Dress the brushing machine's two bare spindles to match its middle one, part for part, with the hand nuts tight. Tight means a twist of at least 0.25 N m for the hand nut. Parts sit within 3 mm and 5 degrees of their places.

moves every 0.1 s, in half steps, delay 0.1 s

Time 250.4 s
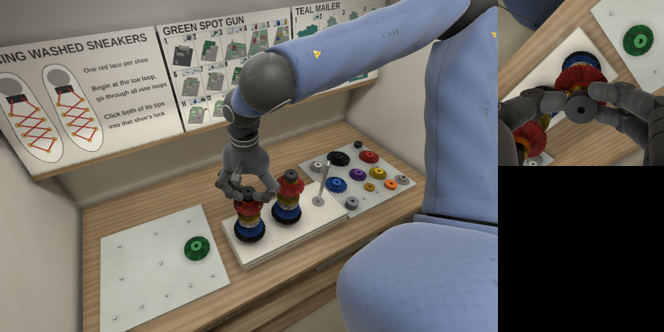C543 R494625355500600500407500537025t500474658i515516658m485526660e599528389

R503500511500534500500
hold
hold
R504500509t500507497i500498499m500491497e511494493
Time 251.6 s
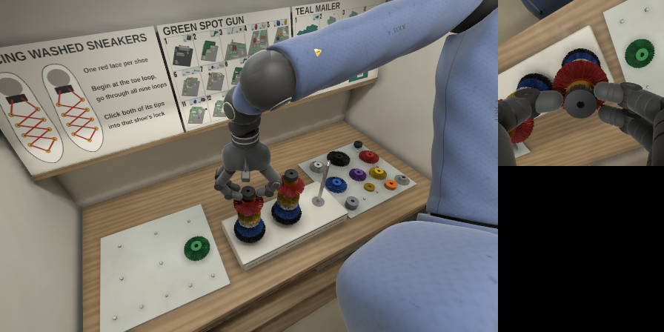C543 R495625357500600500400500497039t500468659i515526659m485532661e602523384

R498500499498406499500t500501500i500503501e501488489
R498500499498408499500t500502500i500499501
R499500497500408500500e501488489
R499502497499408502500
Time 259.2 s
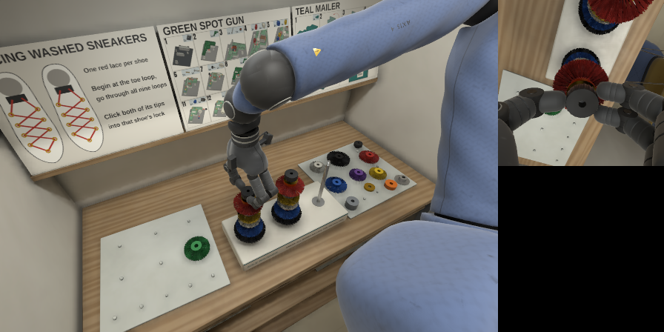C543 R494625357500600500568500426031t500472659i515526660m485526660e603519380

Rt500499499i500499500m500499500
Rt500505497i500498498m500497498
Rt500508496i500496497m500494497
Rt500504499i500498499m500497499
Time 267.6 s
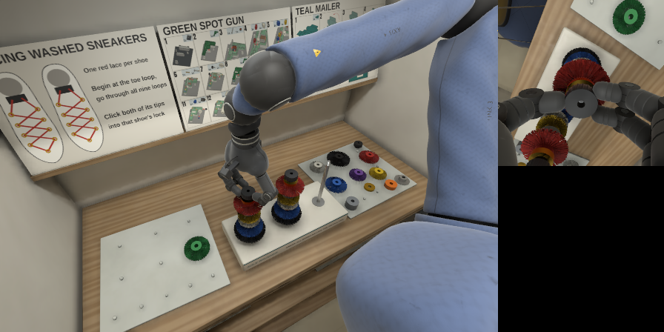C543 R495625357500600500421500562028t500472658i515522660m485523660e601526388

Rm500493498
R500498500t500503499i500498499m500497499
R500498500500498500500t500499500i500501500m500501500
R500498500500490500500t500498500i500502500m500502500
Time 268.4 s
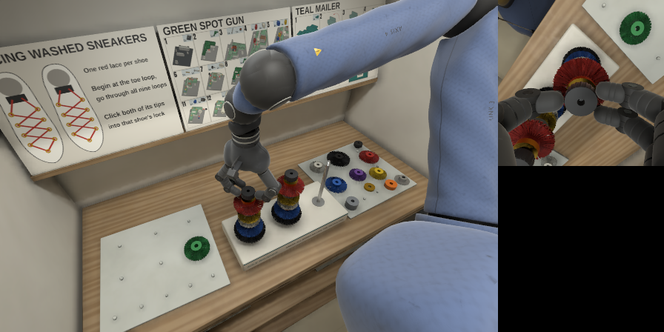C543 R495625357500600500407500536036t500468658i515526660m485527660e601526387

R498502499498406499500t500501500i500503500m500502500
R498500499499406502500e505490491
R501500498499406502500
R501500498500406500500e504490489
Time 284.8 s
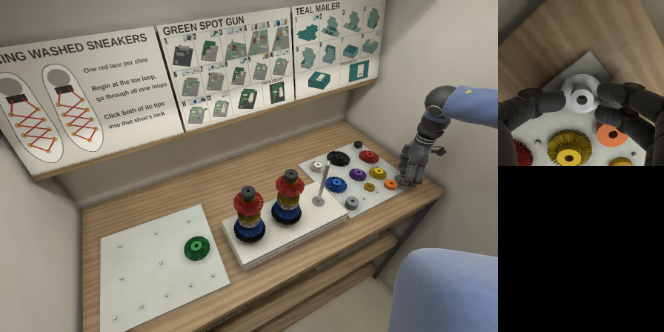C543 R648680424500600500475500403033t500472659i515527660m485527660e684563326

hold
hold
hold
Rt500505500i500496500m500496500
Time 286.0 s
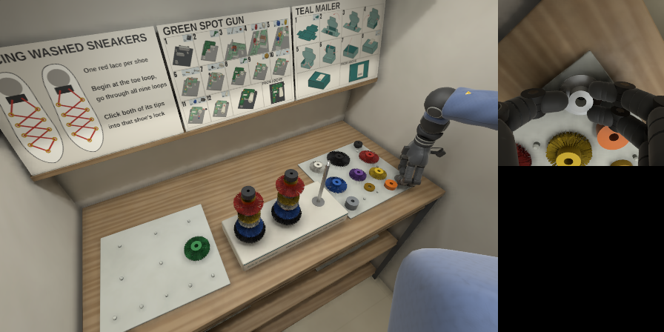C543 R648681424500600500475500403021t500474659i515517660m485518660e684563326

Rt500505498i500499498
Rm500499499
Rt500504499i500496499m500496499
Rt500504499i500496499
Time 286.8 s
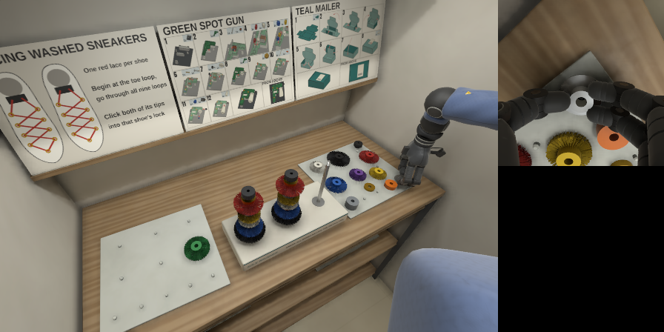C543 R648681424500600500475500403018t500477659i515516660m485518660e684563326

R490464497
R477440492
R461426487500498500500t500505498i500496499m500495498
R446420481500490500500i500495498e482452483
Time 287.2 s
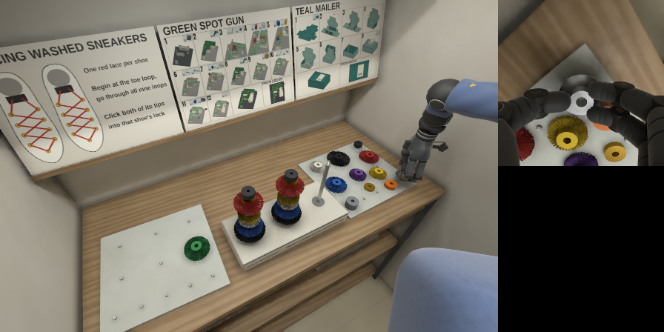C543 R645671423500600500475500403018t500477658i515516660m485518660e683560324

R436422475500482500500t500506497m500494497e477448484
R426424472500474500500e474450485
R422432472498470499500e473456487
R420438471497468501500e471458490
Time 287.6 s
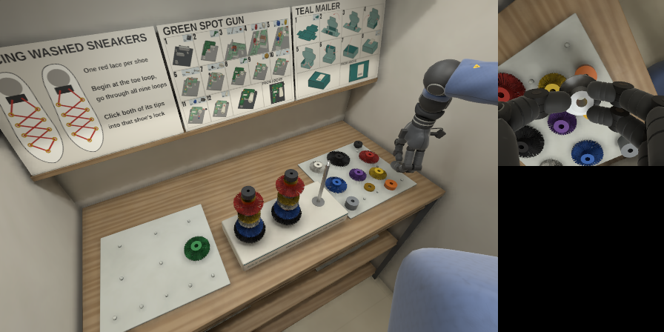C543 R631655417500600501490501400017t500478658i515516660m485518660e679549320

R416440471497468501500e471458490
R415442468499468502500e471458490
R413446467499468502500
R410448468499468502500
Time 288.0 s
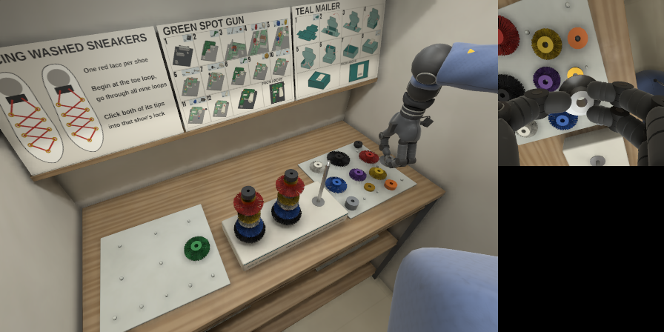C543 R613642410500600501514501401016t500478658i515516660m485518660e672539318

R410452468497468501500
R410452468497466501500e459462495
R409454467499468502500e460462494
R407456466500468500500e450450483
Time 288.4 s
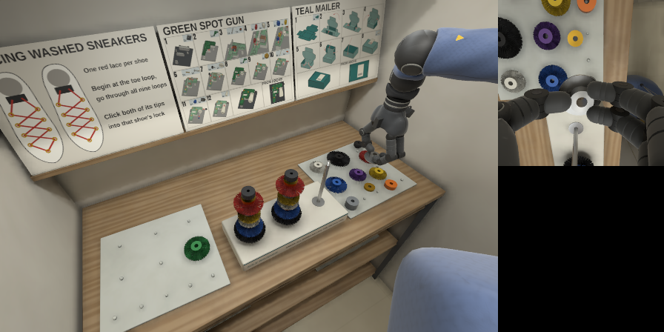C543 R594631402500600500538500408016t500478658i515516660m485518660e663531317

R409458467499468502500e439442477
R407458466499468502500e445452480
R407460466499468502500e453466490
R407466466499468502500e456472496
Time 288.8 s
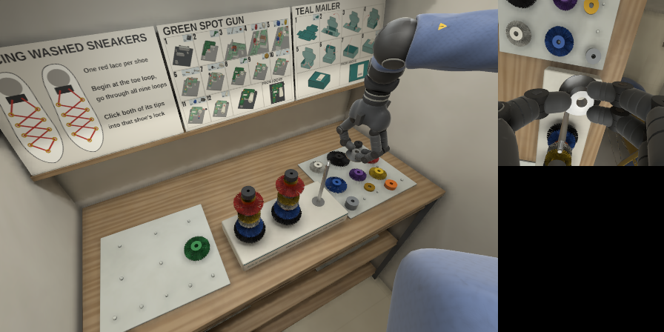C543 R574622394501600500559500419016t500478658i515516660m485518660e650520314

R406466467499470502500e455474498
R408472468499478502500e456480500
R412476469499486502500
R430484474
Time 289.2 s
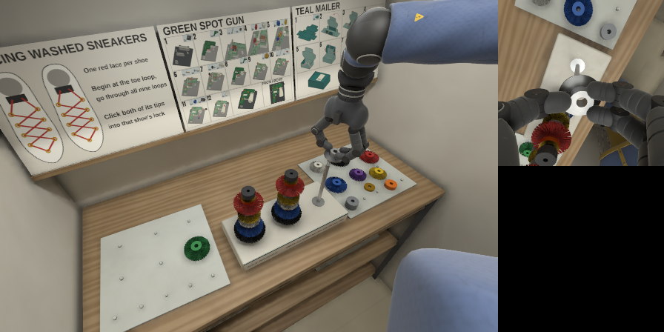C543 R555616387500600500574500432016t500478658i515516660m485518660e639514313

R449492480500498500500
R474498490
R490500497499500502500
R497500501
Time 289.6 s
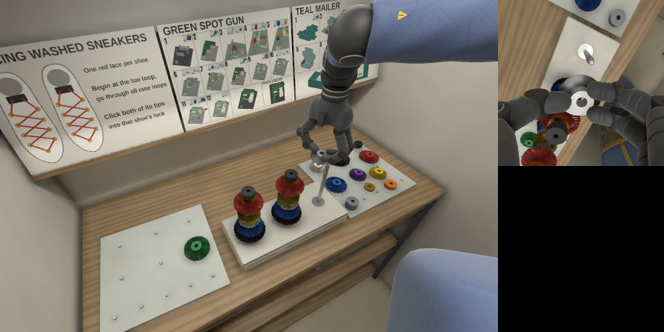C543 R546614383501600500575500434016t500478658i515516660m485518660e633512314

hold
Rt500505498m500493496
hold
R497502501
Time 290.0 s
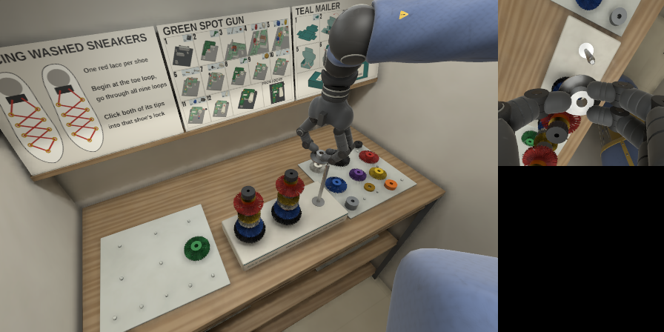C543 R546614383500600500575500434016t500478658i515516660m485518660e633512314

hold
R497502501
hold
hold
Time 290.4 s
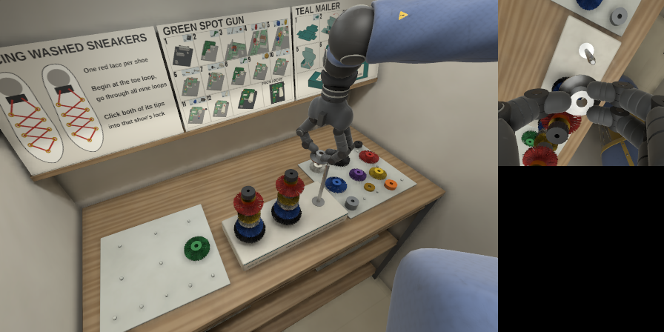C543 R546614383500600500575500434016t500478658i515516660m485518660e633512315

R493498496
R490496490
R486494488
R488494489
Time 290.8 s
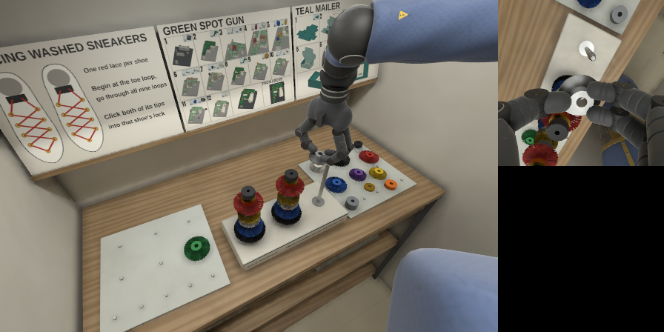C543 R544613382500600500575500434016t500478658i515516660m485518660e633512315

hold
R497500498
hold
hold
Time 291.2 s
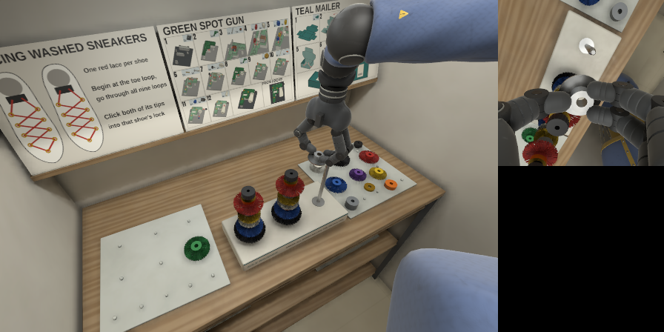C543 R543613381500600500575500434016t500478658i515516660m485518660e633512314

R517506514494500490500
R539514529489500482500
R541522533491500488500
R540526527e499504506
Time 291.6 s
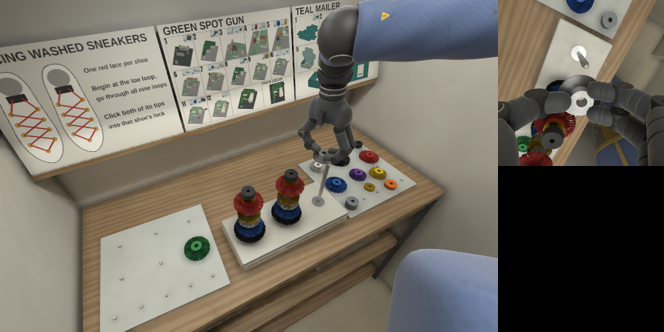C543 R548614384506600496575493434016t500478658i515516660m485518660e627510315

R531526518
R514522508501500498500
R502518504
R499512502
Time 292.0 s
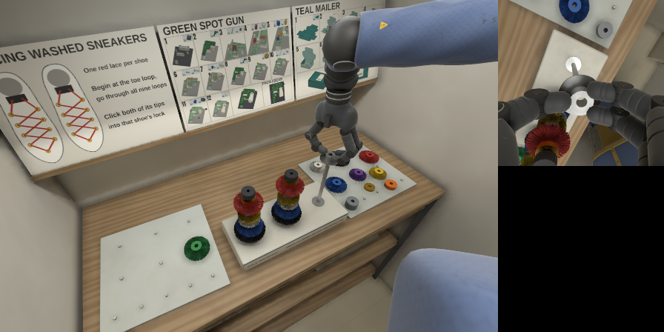C543 R554620388508600494575490434016t500478658i515516660m485518660e627512317

R497510501
R498516499
R498526499
R498534499497500501500
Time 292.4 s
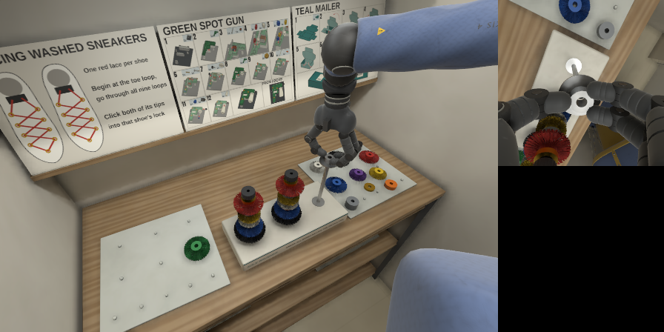C543 R554623388508600494575490434016t500478658i515516660m485518660e628513319

R497540501485500506500
R498546503472500509500
R498554503465500513500
R497556501464500514500
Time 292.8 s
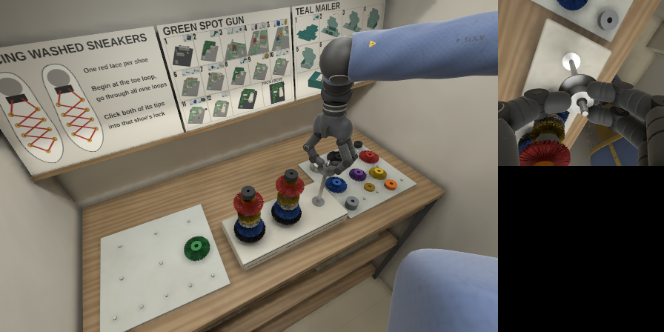C543 R554632388504598480575484436016t500478658i515516660m485518660e629519326

R497558501463500513500
R497558501465500513500
R496560500480500507500
R498562499494500503500t500504499m500493495
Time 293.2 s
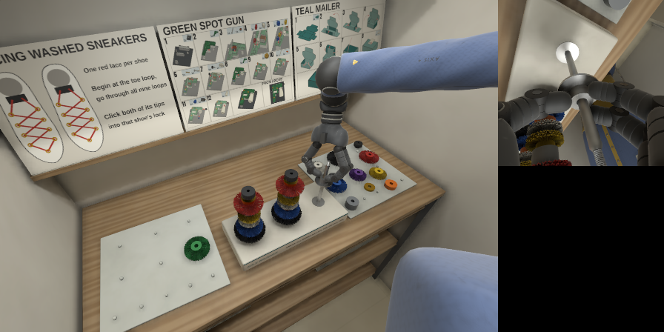C543 R554645388495590456577475441016t500478658i515517660m485517660e627531339

R498572499e518542529
R498582499500500500500
R498574499
R498556499
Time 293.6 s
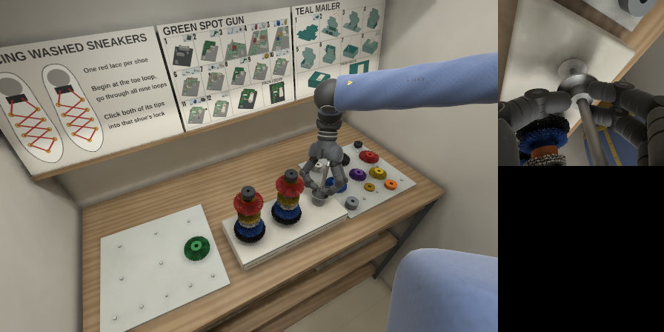C543 R554661388495589455577475442016t500478658i515517660m485516659e629540346

R498536499
R498522499
hold
hold
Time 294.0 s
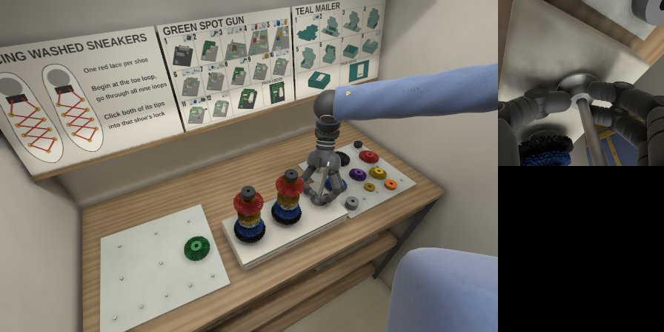C543 R554668388495589455577475442016t500478658i515517660m485516659e631546349

R498500499
hold
hold
hold
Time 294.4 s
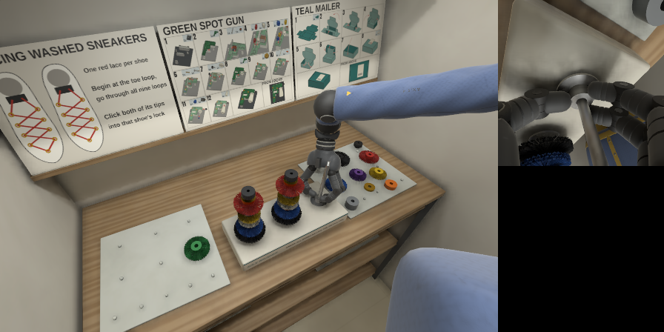C543 R554668388495589455577475441016t500478658i515517660m485517659e631547349

hold
hold
hold
Rt500502499i500498499m500497498
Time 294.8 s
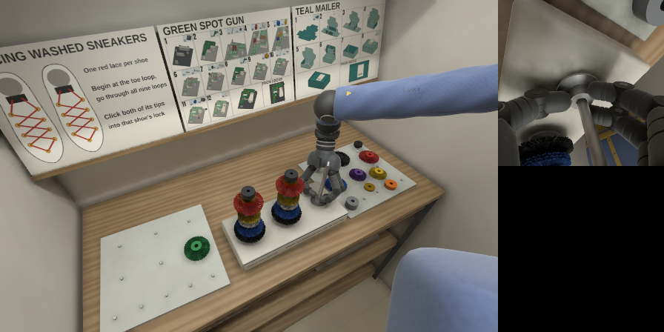C543 R554668388495589455577475441016t500478658i515517660m485517659e631547349

R498498499t500501500i500499500m500501500
Rt500498500i500502500m500502500
Rt500497500i500503500m500503500
Rt500495500i500505500m500504500
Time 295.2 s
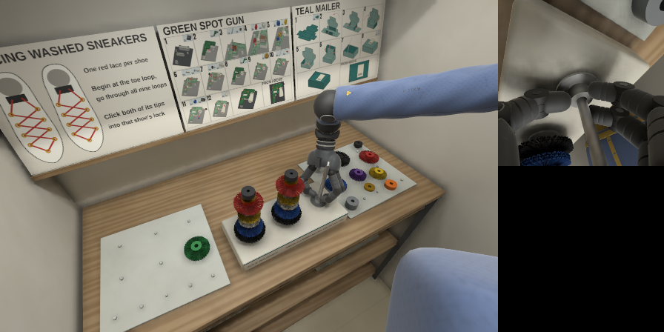C543 R554668388495589455577475441018t500477659i515517660m485518659e631546349

Rt500492500i500510500m500509500
Rt500494500i500510500m500509500
hold
Rt500499500m500504501
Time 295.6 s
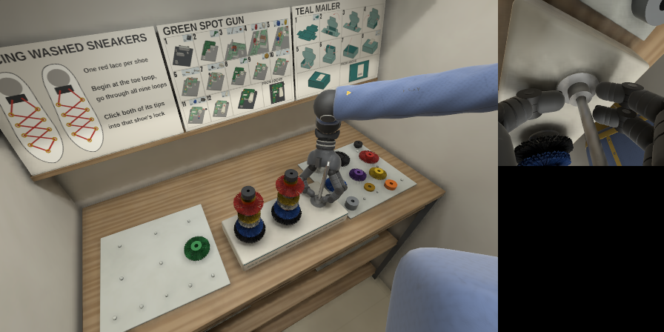C543 R554668388495589455577475442034t500470659i515527660m485526659e631546349

R501496503
R512486516
R523478536501500498500
R536482562505500498500
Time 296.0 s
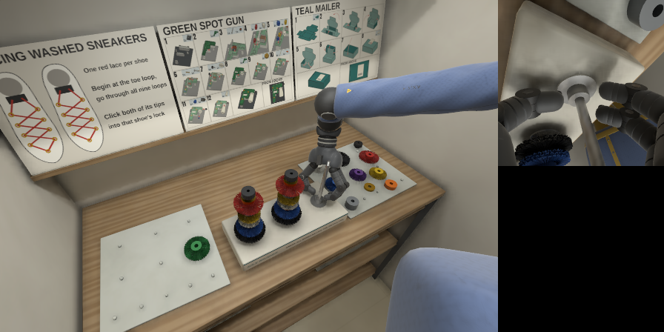C543 R556665391495589455577475442037t500469658i515529660m485529660e631545349

R544490580513500498500
R550494590518500496500
R549496592523500497500
R547500596525500496500
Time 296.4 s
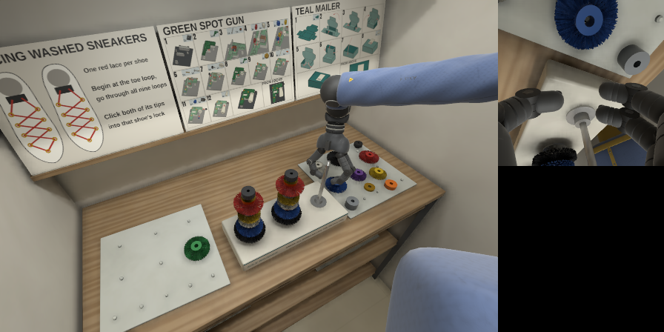C543 R566663409495593463577480439037t500469659i515529660m485529660e626543349

R547504596528500495500e519518506
R545506595528500495500e523522508
R548508594528500495500e525524509
R545508595526498494500e527534513
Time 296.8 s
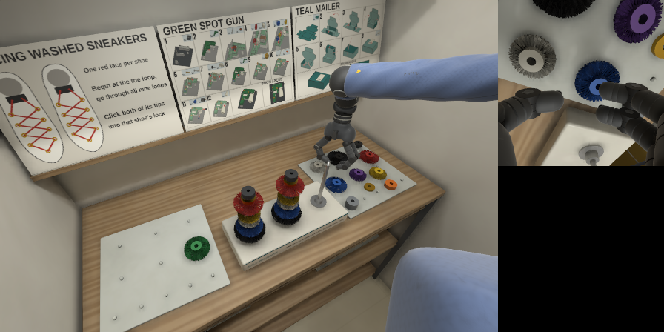C543 R576664430497598481576490436037t500469659i515529660m485529660e628546350

R544512594525498496500e523536516
R545514592523500497500
R541514583518500496500e511536518
R532514566511500497500e508544523
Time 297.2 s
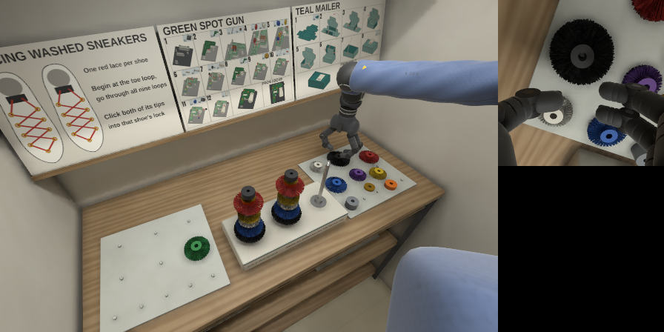C543 R586667451499600496577498436037t500469659i515529660m485529660e630553354

R523514545
R511506522
hold
R498498499503500499500
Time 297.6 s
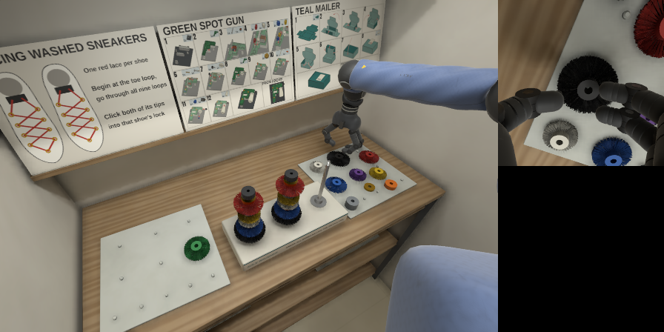C543 R590669459500600499577499436037t500469659i515529660m485529660e629559358

hold
R498504496
R500512488
R504522484
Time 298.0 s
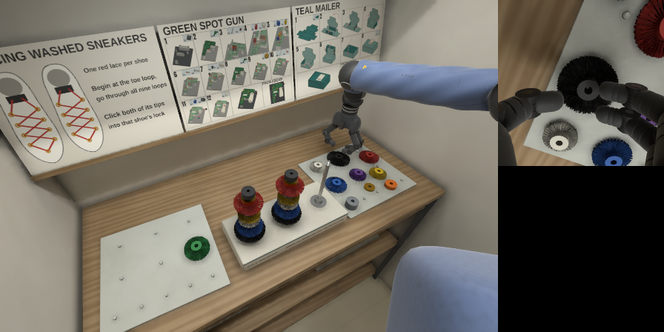C543 R590669459500600500577500436037t500469659i515529660m485529660e630559358

R504528484
R500530491
R498532496
R498530499
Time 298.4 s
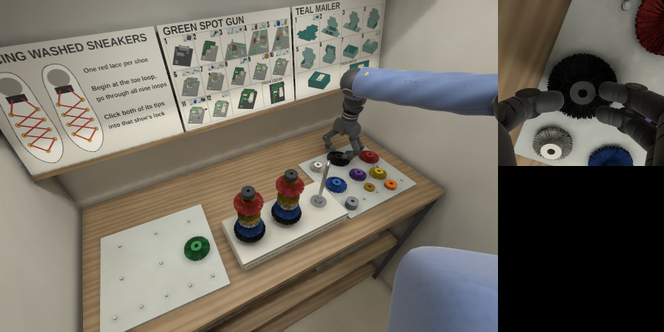C543 R591675456500600500577500436037t500469659i515529660m485529660e634561358

R499522497
R499514497503500499500
hold
hold
